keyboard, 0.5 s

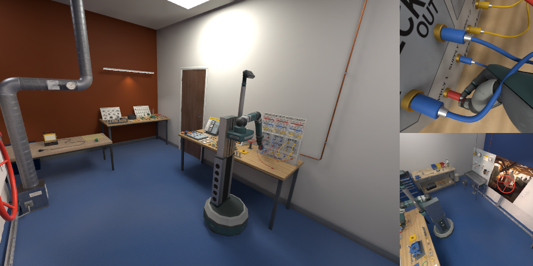R 894 840 2209, 3 60 80, 48 69 -54, 0, tips 12 41 124, 16 58 126, 7 45 63. Base. Camera 1711, 2 28 96, 100 -5 0

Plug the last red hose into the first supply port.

> a9 r1 s10 z15 thumb -1 -26 5 index -3 27 4 middle 0 -2 7
